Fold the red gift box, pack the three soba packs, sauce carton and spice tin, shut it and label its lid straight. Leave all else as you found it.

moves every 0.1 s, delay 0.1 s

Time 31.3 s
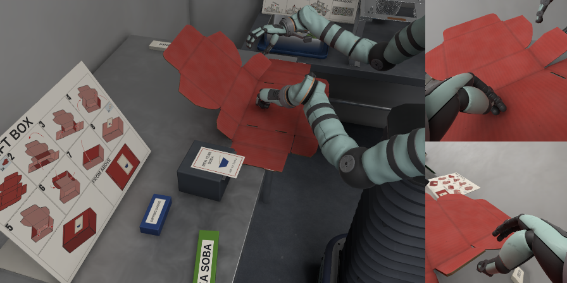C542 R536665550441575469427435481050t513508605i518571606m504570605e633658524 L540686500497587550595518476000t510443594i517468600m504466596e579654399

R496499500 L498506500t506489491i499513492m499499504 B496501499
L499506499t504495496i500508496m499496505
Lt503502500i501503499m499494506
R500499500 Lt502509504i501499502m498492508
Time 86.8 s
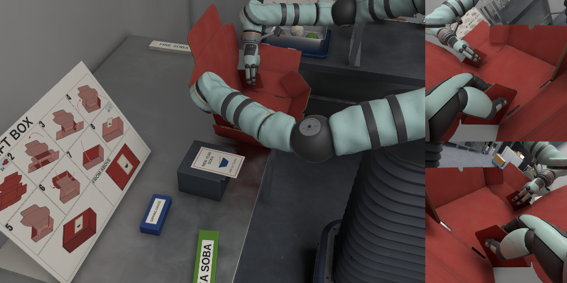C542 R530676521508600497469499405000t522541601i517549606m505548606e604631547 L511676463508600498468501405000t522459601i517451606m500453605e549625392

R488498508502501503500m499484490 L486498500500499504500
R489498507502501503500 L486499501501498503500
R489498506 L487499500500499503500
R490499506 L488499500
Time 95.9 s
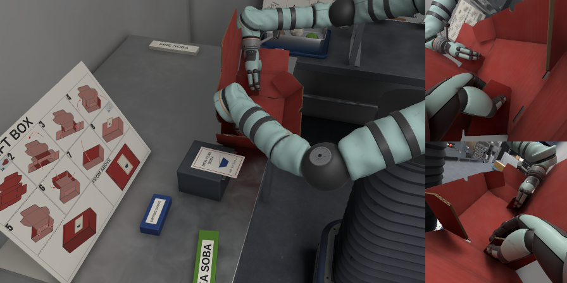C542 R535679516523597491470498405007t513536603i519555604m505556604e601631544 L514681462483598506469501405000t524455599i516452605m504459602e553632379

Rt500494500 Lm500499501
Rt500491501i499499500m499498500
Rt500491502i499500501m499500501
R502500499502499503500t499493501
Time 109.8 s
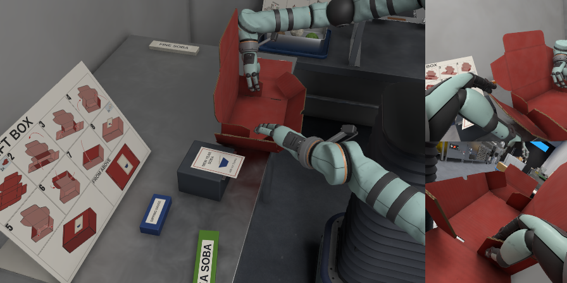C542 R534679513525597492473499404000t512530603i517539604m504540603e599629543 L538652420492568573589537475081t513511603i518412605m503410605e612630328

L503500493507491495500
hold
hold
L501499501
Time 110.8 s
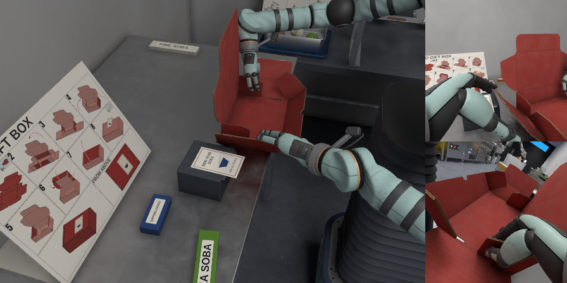C542 R534679513525597492473499404000t512530603i517539604m503540603e598629543 L539652418489564576592535484081t513511603i518412605m503410605e617635329

R502505500 L503519501500499502500
R502506500 L503522501499498503500
L502522501499498503500
R502506500 L502521501499499503500
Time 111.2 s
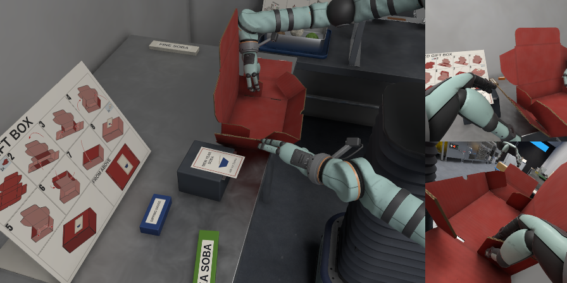C542 R534680513524597492473499404000t512530603i517539604m503540603e598629542 L540661418485564576591538486081t513511603i518412605m503410605e621641333

L503521503499499502500
L504516510499498500500
L505509518498498499500
L505506522498498498500
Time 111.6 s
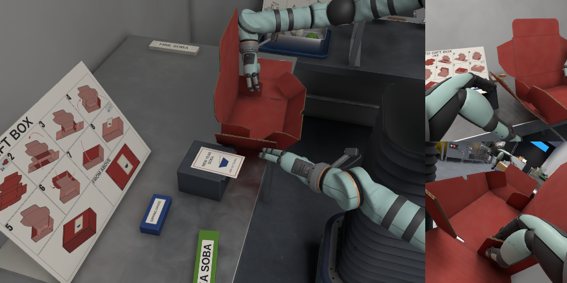C542 R534680513524597492473499404000t512530603i517539604m503540603e598629542 L541669422483565574591539487081t513511603i518412605m503410605e625650339

L504505523498497497500
L505505523497497497500
L506506523497497498500
L506506522498496499500
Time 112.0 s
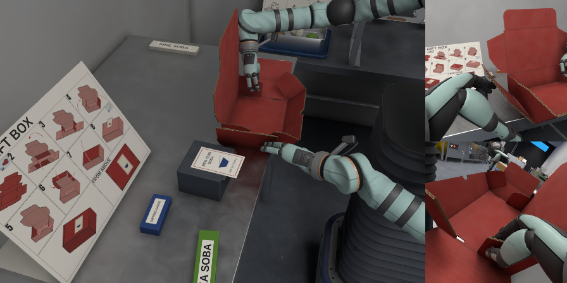C542 R534680513524597492473499404000t512530603i517539604m503540603e598629542 L543672432482568571593535490081t513511603i518412605m503410605e629661352

L506505522499495500500
L508503523500493503500
L509500523501491506500
R503506500501499503500 L508497522502491508500e530511544
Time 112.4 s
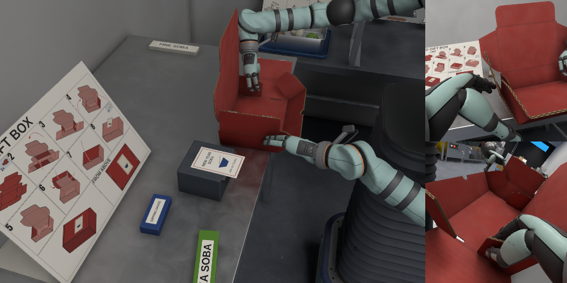C542 R534680513524597493473499404000t513530603i517539604m503540603e598629542 L546673442472567569592539500081t513511603i518411604m503410605e639670371

R503506500502499506500 L505496519502492509500e523505534
R503506500503498507500 L499493513501496512500i500499500e511502518
R503506500503498508500 L495491508501500514500e499501504
R503506499502499508500 L495493504502504514500i501499500e493500491
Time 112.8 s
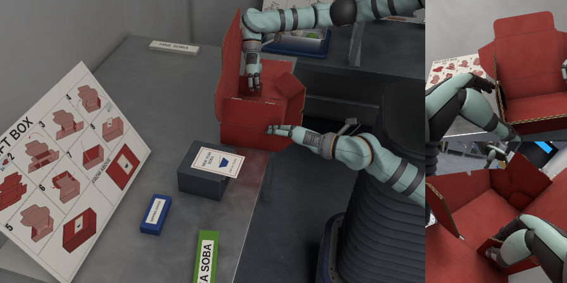C542 R534680513513599497475500403000t513530603i517539604m503540603e602632547 L546671447456559568584554507081t513511603i516410604m503410605e644671380

R503506500502499508500 L498495503502507514500
L500497503502508514500i502500500
L501497503502509513500i503501500
L499497504499511509500
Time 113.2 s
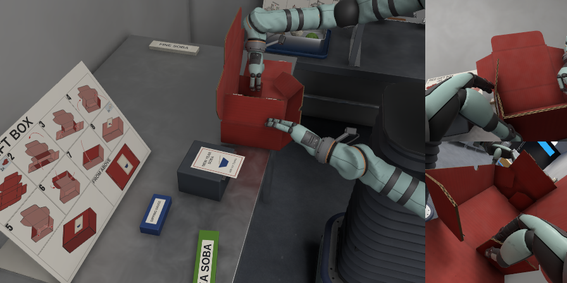C542 R534680513506600499476500403000t513530603i517539603m503540603e605634549 L545669449453547574571570501081t513511603i516410604m503410605e640670372

L497497506495512503500
L496498508492512498500
L496499509490511494500i504499500
L495500508488510492500
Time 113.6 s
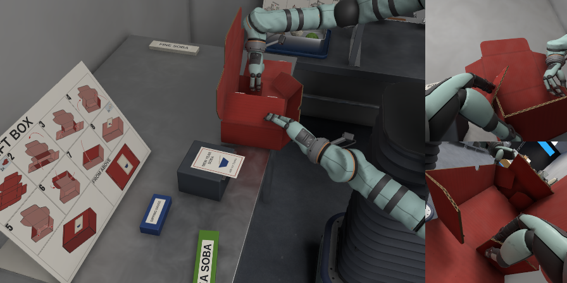C542 R534680513506600499476500403000t513530603i517539603m503540603e605634549 L544669451466555576571569482081t512511603i517411604m503410605e624666360

L495501508488508491500
L497500506492505494500
Lt501498501i501502501
Li500502501m501502501
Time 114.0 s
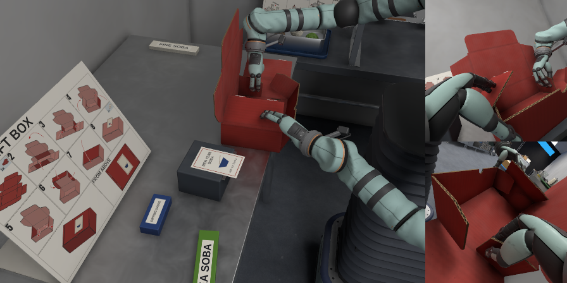C542 R534680513506600499476500403000t513530603i517539604m503540603e605634549 L543669453476565572574561470081t512512603i520409604m503409605e613661355

hold
Li499503501
Lm501503501
Li499503501e506506507
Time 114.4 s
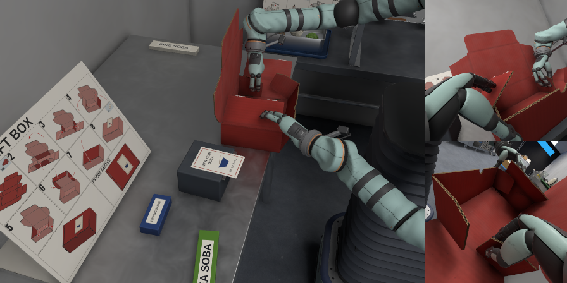C542 R534680513506600499476500403000t513530603i517539604m503540603e605634549 L543669453476565572574561470081t513511603i519410604m503409605e613661355

Li499503501e514511514
Lm501503500e517513518
Li499503501e518514522
Lm501503500e520515526
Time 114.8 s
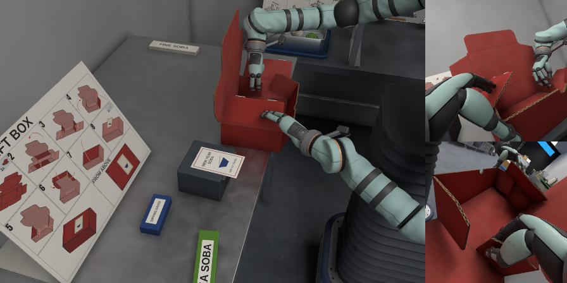C542 R534680513506600499476500403000t513530603i517539604m503540603e605634549 L543669453476565572574561470081t513511603i519411604m503410605e620666362

R502506501 L501501502i499503501e518512525
Lm501503501e510506515
Li499503501
Lm501504501
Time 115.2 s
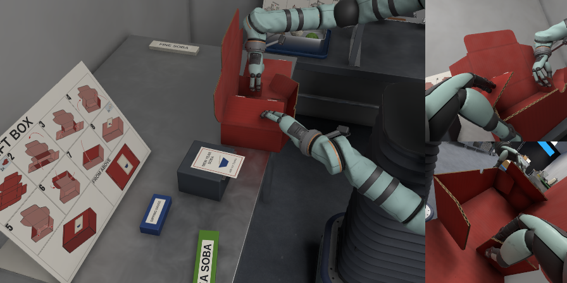C542 R534680513506600499476500403000t513530603i517539604m503540603e605634549 L543669453476565572574561470081t513511603i518411604m503410605e625669368

Li499503501
Lt501498501
Lt503487501
hold
Lt502490501
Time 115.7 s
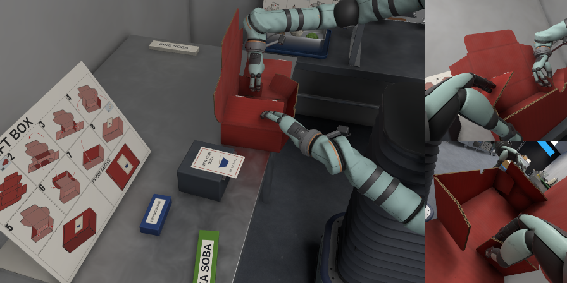C542 R534680513506600499476500403000t513530603i517539604m503540603e605634549 L543669453476565572574561470081t514506604i518411604m503410605e625669369

Lt499496500
Lt498501500
Lt497501500i499502501m501503501
Lt501496500i499501501m502502501
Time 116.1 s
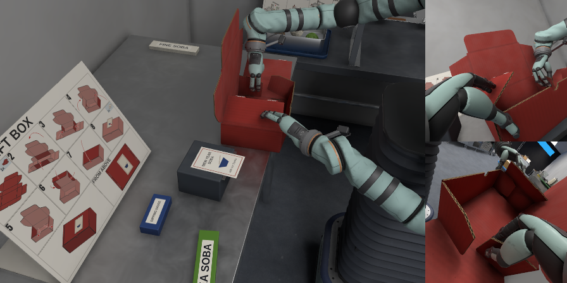C542 R534680513506600499476500403000t513530603i517539604m503540603e605634549 L543669453476565572574561470078t514500606i518411604m503410605e625669369

Lt502494500
Lt502493500
Li500502501m501503501
Lt500496500
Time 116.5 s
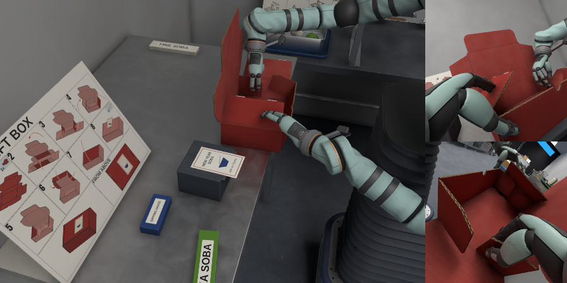C542 R534680513506600499476500403000t513530603i517539604m503540603e605634549 L543669453476565572574561470076t515498605i517410604m504409605e625669369

Lt499498500
hold
L499503503
L497507505
